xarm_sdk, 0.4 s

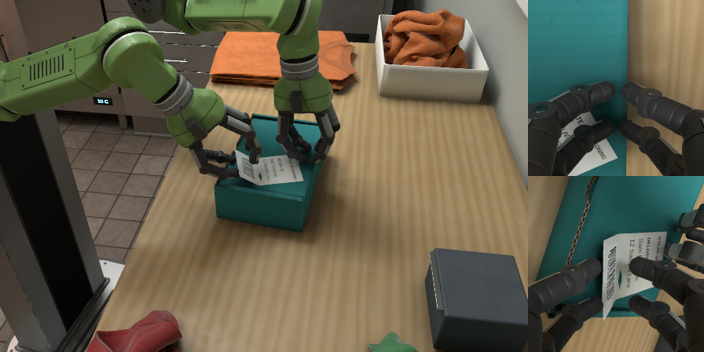R 476 -82 103, 52 29 -81, 70 40 59, 22, tips 18 -19 147, 18 19 147, -18 19 147, -18 -20 146. L 578 -9 87, 15 0 -99, 99 -1 15, 5, tips 18 12 146, 18 -9 146, -18 -9 146, -18 11 146. Base. Camera 709 -727 613, -22 75 -63, 96 28 0
right.set_servo_cartesian([476.5, -82.5, 103.2, 143.7, 0.1, 119.4])
right.set_gripper_position(151)
right.move_thumb(18.4, -19.3, 146.6)
right.move_index(18.4, 19.1, 146.6)
right.move_middle(-18.4, 18.7, 146.7)
right.move_ring(-18.4, -19.6, 145.8)
left.set_servo_cartesian([578.1, -9.4, 86.8, 171.2, 0.1, 89.3])
left.set_gripper_position(31)
left.move_thumb(18.4, 11.6, 146.2)
left.move_index(18.4, -9.0, 146.2)
left.move_middle(-18.4, -8.8, 146.3)
left.move_ring(-18.4, 11.0, 146.4)
base.move(0.0, 0.0, 0.0)

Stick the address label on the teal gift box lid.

right.set_servo_cartesian([484.6, -81.5, 83.8, 143.7, 0.1, 119.5])
right.set_gripper_position(153)
right.move_thumb(18.4, -19.5, 146.2)
right.move_index(18.4, 19.4, 146.7)
right.move_middle(-18.4, 18.8, 146.6)
right.move_ring(-18.4, -18.9, 146.6)
left.set_servo_cartesian([572.8, -8.2, 81.7, 171.2, 0.0, 89.3])
left.set_gripper_position(73)
left.move_thumb(18.4, 11.7, 146.2)
left.move_index(18.4, -15.4, 148.1)
left.move_middle(-18.4, -13.3, 147.2)
left.move_ring(-18.4, 11.3, 146.5)
base.move(0.1, 0.1, 0.0)
